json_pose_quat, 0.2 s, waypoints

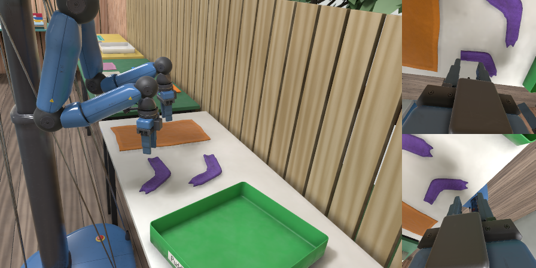R 278 -237 1000, 4 -1 -100, -54 -84 -2, 40. L 404 31 1000, 8 -5 -100, 11 -99 6, 40. Base. Camera 86 -1263 1557, 32 85 -43, 95 -32 7
{"right": {"position": [0.278, -0.237, 1.000], "rotation": [0.003, -0.960, 0.280, -0.021], "gripper": 0.040}, "left": {"position": [0.404, 0.031, 1.000], "rotation": [0.028, 0.997, 0.055, 0.038], "gripper": 0.040}, "base": [0.000, 0.000, 0.000]}

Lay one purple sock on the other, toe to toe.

{"right": {"position": [0.259, -0.195, 1.004], "rotation": [0.009, -0.917, 0.399, -0.013]}, "left": {"position": [0.345, 0.038, 1.004], "rotation": [0.036, 0.996, 0.075, 0.041]}, "base": [0.000, 0.000, 0.001]}
